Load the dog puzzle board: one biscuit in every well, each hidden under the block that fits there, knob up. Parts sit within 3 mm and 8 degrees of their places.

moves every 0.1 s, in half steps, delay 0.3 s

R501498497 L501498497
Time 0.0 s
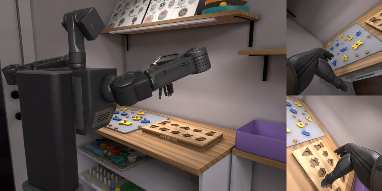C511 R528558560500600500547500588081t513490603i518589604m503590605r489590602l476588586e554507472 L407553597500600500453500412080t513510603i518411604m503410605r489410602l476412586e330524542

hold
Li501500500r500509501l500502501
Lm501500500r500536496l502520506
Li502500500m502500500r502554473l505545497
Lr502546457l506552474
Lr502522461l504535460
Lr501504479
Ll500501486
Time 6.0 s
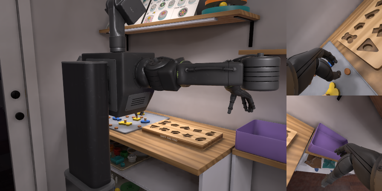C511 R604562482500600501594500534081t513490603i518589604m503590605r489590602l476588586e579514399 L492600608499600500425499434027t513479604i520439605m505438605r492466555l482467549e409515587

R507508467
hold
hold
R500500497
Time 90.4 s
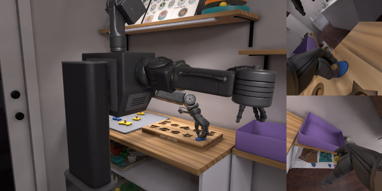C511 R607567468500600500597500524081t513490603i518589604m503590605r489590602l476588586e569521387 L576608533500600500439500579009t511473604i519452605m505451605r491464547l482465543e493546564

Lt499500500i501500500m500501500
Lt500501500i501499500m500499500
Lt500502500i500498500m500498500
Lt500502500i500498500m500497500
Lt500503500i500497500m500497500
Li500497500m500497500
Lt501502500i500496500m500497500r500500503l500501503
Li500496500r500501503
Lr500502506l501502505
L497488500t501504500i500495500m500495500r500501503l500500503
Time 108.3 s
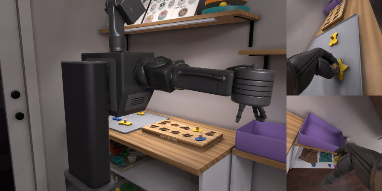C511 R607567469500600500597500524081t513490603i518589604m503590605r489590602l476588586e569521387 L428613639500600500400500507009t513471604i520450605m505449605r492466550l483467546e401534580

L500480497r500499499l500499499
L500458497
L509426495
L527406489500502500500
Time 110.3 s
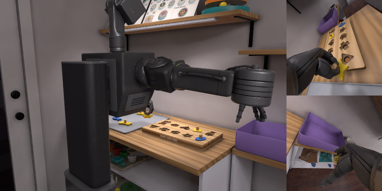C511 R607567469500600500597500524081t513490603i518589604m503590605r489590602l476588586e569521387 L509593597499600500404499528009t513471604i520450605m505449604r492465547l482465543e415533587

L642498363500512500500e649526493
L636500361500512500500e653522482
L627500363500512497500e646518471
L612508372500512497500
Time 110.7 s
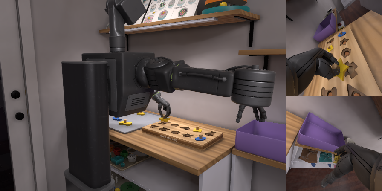C511 R607567468500600500597500524081t513490603i518589604m503590605r489590602l476588586e569522387 L534593577499600500406499535009t513471604i520450605m505449604r492465547l482465543e437537591

L588524394500510497500
L562544422
L533554454
L512552479
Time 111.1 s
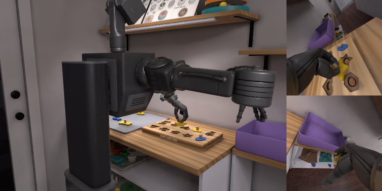C511 R608567468500600500597500524081t513490603i518589604m503590605r489590602l476588586e569522387 L555594555500600500409500541009t513471604i520450605m505449604r492465547l482465543e461541587

L502538494
L498526499
L497516500
hold
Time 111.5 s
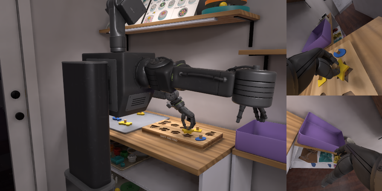C511 R608567468500600500597500524081t513490603i518589604m503590605r489590602l476588586e569522387 L561602547500600500410500543009t513471604i520450605m505449604r492465547l482465543e471545581

hold
hold
hold
hold
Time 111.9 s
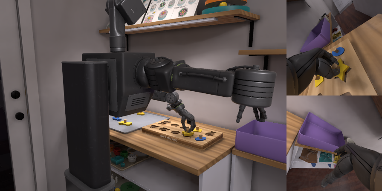C511 R607567468500600500597500524081t513490603i518589604m503590605r489590602l476588586e569522387 L562605547500600500410500543009t513471604i520450605m505449604r492465547l482465543e471547580

hold
L494498501
hold
hold
L496500502
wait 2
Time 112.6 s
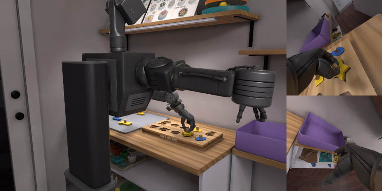C511 R607567468500600500597500524081t513490603i518589604m503590605r489590602l476588586e569522387 L561605547500600500410500543009t513471604i520450605m505449604r492465547l482465543e471548580

L497498500
hold
L497502500
L497506500
L498510499
L498510499
L497512500
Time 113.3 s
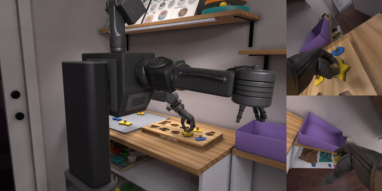C511 R607567468500600500597500524081t513490603i518589604m503590605r489590602l476588586e569522387 L561605548500600500410500543009t513471604i520450605m505449604r492465547l482465543e471548580

L497512500
L497512500
L497508500t501489496m500504499r500499499
hold
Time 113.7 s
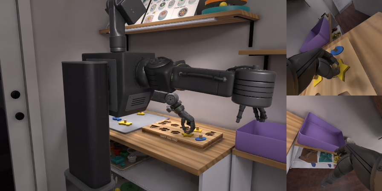C511 R607567468500600500597500524081t513490603i518589604m503590605r489590602l476588586e569522387 L561607547500600500410500543009t513471604i520450605m505449604r492465547l482465543e471549580

hold
Lt500492498i499505499m500503499
Lt500497500i500502500m500501500
Lt500501500i500499500m500499500
Lt500501500
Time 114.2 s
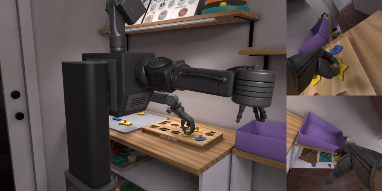C511 R607567468500600500597500524081t513490603i518589604m503590605r489590602l476588586e569521387 L561608547500600500410500543009t513471604i520450605m506449605r492464547l482465543e471549579

Lt500502500i500498500m500498500
Lt500502500i500497500m500497500
Lt500503500
Li500497500r500501501l500500501
Lt500503500r500501503
Ll500502504
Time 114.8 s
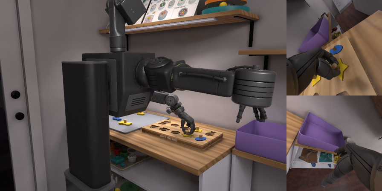C511 R607567468500600500597500524081t513490603i518589604m503590605r489590602l476588586e569522387 L561608548500600500410500543015t513474604i521447605m506446605r492464547l482465543e471549579

L497496500t500503500i499498500m500498500r500501506l500501503
L497480500t500505500i499495500m500495500r500500504l501501505
L493462502500498500500r500501503
L473448520500486500500i500497500r500500502l501501503
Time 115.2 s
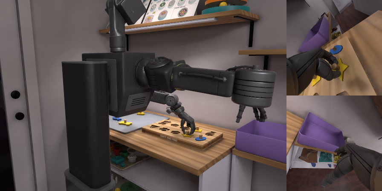C511 R607567468500600500597500524081t513490603i518589604m503590605r489590602l476588586e569522387 L561608547500600500410500543019t513477604i521444605m506444605r492465549l482466545e471549579

L448446540500472500500e444470536
L414460569500452500500r500500502l500500501
L386476590500438500500
L367490608500426500500
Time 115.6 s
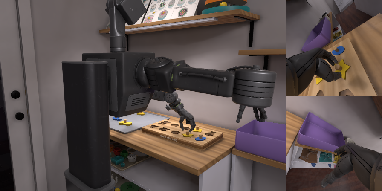C511 R608567468499600500597500524081t513490603i518589604m503590605r489590602l476588586e569522387 L559603549500600500408500539028t513481604i520440605m506440605r492466554l482467549e470547581

L354496616500420500500
L349500622500416500500
L347500622500414500500e348476496
L347502622500414500500e360466487
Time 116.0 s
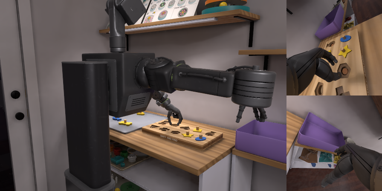C511 R607567468500600500597500524081t513490603i518589604m503590605r489590602l476588586e569522387 L542599563500600500400500506029t513481604i520440605m506440605r492466555l482467550e451545588

L347500622500414500500
L345502624500414503500
L347500625500414503500
L347500625500414503500
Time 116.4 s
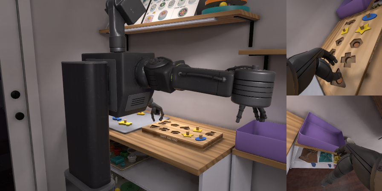C511 R607567468500600500597500524081t513490603i518589604m503590605r489590602l476588586e569522387 L518599583501600500409501459029t513481604i520440605m506440605r492466555l482467550e425542588

L348500623502414501500
L353500617502418501500
L364504608502424501500
L386516590500436500500
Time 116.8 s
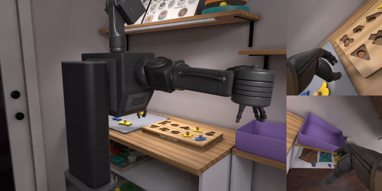C511 R607567468500600500597500524081t513490603i518589604m503590605r489590602l476588586e569521387 L493599603500600500438500422029t513481604i520440605m506440605r492466555l482467550e407535583

L410532571500450500500
L442542545502468501500
L468542523502482501500
L488530508
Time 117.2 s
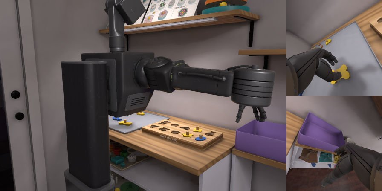C511 R607567468500600500597500524081t513490603i518589604m503590605r489590602l476588586e569521387 L473600620501600500474500403029t513481604i520440605m506440605r492466555l482467550e398528579

L496516502
hold
hold
hold
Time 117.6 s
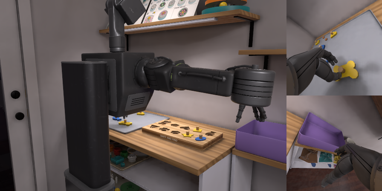C511 R607567469500600500597500524081t513490603i518589604m503590605r489590602l476588586e569521387 L467606625500600500485500401029t513481604i520440605m506440605r492466555l482467550e398530579

hold
hold
L500498497
hold
hold
L500500497
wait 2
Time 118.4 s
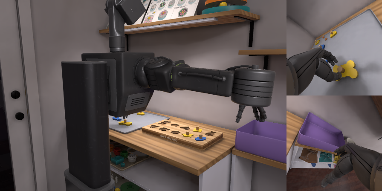C511 R607567469500600500597500524081t513490603i518589604m503590605r489590602l476588586e569521387 L467607625500600500485500401029t513481604i520440605m506440605r492466555l482467550e398530579

hold
L498514499
L498530499t500498500i500503500m500503500
L498538499t500492500i500509500m500508500
L500536500t500489500i500511500m500512500
L500522500t500498500i500502500m500501500
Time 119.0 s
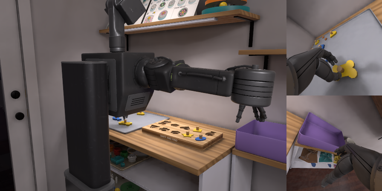C511 R607567468500600500597500524081t513490603i518589604m503590605r489590602l476588586e569521387 L467608625500600500485500401029t513481604i520440605m506440605r492466555l482467550e398530579

L498512499t501493499i499504499m499503499r500500499l500500499
Lt500502500i500502500m500503500r499500500l500501500
Lt500497499i500504499m500504499l500501500
Lt500493498i500506499m500505499r500500498l500500499
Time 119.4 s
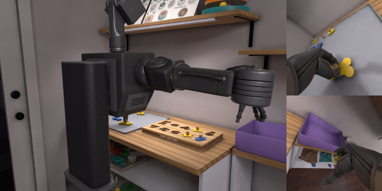C511 R607567469500600500597500524081t513490603i518589604m503590605r489590602l476588586e569521387 L467613625500600500485500401014t513474604i520448606m506447605r492466555l482467550e400533580

Li499504499m500503499l501500498
Lt501492498
Lt501492498i499504499m500503499r500500498l501500498
L498490499t501491498r500500498l501500498
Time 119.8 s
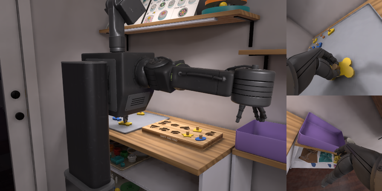C511 R607567468500600500597500524081t513490603i518589604m503590605r489590602l476588586e569521387 L467614625500600500485500401010t513473604i520450605m505450605r492466554l482467549e400534580

L498474499m499504498r500500498
L506450499500506500500i499505498r500500498l500500498
L517426501500514500500t502491497r500500498l500500498
L539420504500532500500i499506498r500500498
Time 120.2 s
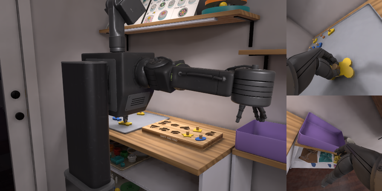C511 R607567469500600500597500524081t513490603i518589604m503590605r489590602l476588586e569521387 L467613625500600500485500401010t513472604i520450606m506450605r492466552l483467547e400533580

L569432505500554500500r500500498l500499498e514486511
L594456505500574500500t501490497m500504499e529500519
L612476502500588500500i499507498r499499499
L620488496500594500500l500499499
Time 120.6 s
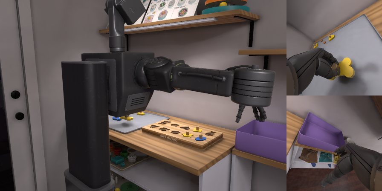C511 R607567468500600500597500524081t513490603i518589604m503590605r489590602l476588586e569521387 L471602625500600500475500403009t513472604i520450605m505450605r492466549l483467545e398530579

L624494489500596500500m500505498r500499499
L627496481501598498500
L628498474500598497500
L630498465500598497500
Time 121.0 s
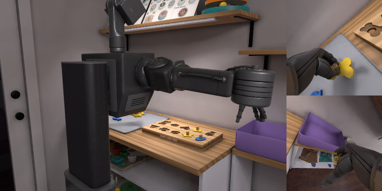C511 R607567469500600500597500524081t513490603i518589604m503590605r489590602l476588586e569522388 L489599625499600499433499426009t513472604i520450606m505451605r491466548l482466543e404531583

L629498457500598497500m500504498r499499499l500499500
L625496450501594498500
L616496445501590496500
L603500445501580496500
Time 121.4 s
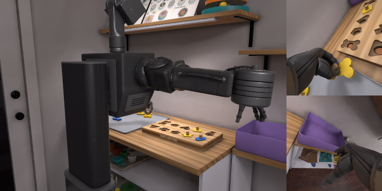C511 R607567469500600500597500524081t513490603i518589604m503590605r489590602l476588586e569522387 L510598621499600499404499472009t513472604i520451606m505451605r492465547l482466543e419536588

L585508448500568497500
L560518459501550498500
L533526476e556512492
L512528489
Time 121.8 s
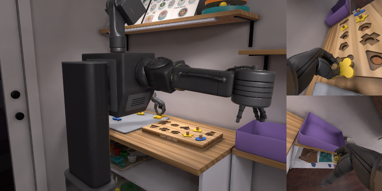C511 R607567469500600500597500524081t513490603i518589604m503590605r489590602l476588586e569522387 L529599613500600500402500520009t513472604i520451606m505451605r491464547l482465543e438541590

L503524497
L497518500
hold
L498504499
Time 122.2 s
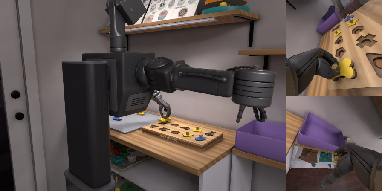C511 R607567468500600500597500524081t513490603i518589604m503590605r489590602l476588586e569522387 L535603609500600500407500536009t513472604i520451606m505451605r491464547l482465543e449544588

hold
L498500499500502500500
hold
hold
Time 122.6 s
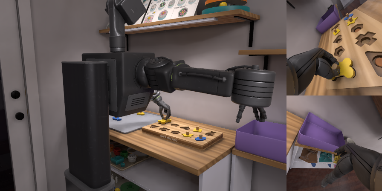C511 R607567468500600500597500524081t513490603i518589604m503590605r489590602l476588586e569522387 L535605609500600500407500536009t513472604i520451606m505451605r491464547l482465543e450544588

L496498499
L496498499500498500500
L498500499500494500500
L500504500500488500500t502489497i498507497r500499500
L500508500
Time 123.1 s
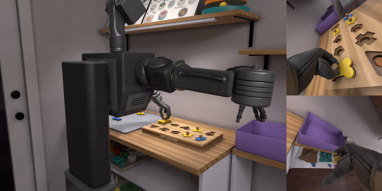C511 R607567468500600500597500524081t513490603i518589604m503590605r489590602l476588586e569522387 L535605609500600500407500537009t513472604i520451606m505451605r491464547l482465543e450545588

L500510500
L498510499
L498510499
L498512499
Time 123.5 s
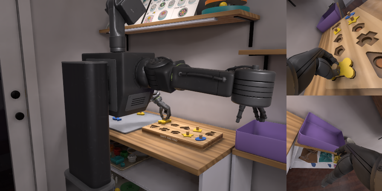C511 R607567468500600500597500524081t513490603i518589604m503590605r489590602l476588586e569522387 L535605609500600500406500533009t513472604i520451605m505451605r491464547l482465543e449545588

L498512499
hold
hold
hold
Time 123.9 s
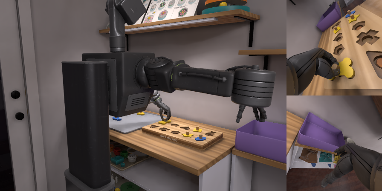C511 R607567468500600500597500524081t513490603i518589604m503590605r489590602l476588586e569522387 L535607609500600500405500532009t513472604i520451605m505451605r491464547l482465543e450546587

Lt502492497i499505498m500503499
Lt501497499i500502499m500501499
Lt500501500i500499500m500499500
Lt500501500i500499500
Lt500502500i500498500m500498500
Lt500502500i500497500m500497500
Lt500504500i500496500m500495500
Lt500502500i500496500r500500501l500500501
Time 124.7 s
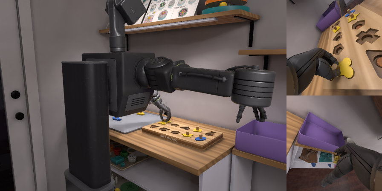C511 R607567468500600500597500524081t513490603i518589604m503590605r489590602l476588586e569522387 L535608609500600500405500532012t513474604i520449605m505450605r491464547l482465543e450546587

Lr500502503l500502502
Lm500498500r500501502l501503503
L497496500t500503500i500497500m500497500r500502505l500501503
L498480499t500504500i500496500m500495500r500501503l500500502
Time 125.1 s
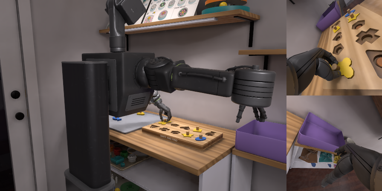C511 R607567468500600500597500524081t513490603i518589604m503590605r489590602l476588586e569522387 L535609609500600500405500532019t513477604i520445605m505445605r491464548l482465543e450546587

L496462502500498500500t500504500i500496500l500500502
L479448519500484500500r500500502
L458444541500466500500
L428458571500444500500r500500502l500500501
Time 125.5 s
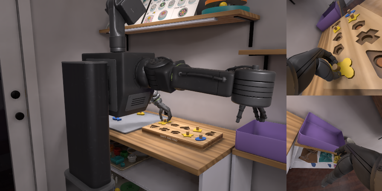C511 R607567468500600500597500524081t513490603i518589604m503590605r489590602l476588586e569522387 L535607609500600500405500532025t513480604i520442605m505441605r491466552l482467546e450546587

L403476591500426500500r500500502l501500501e409466510
L382492605500412500500l501500501
L368496609501404498500l501500501
L357498607501400498500l500500502
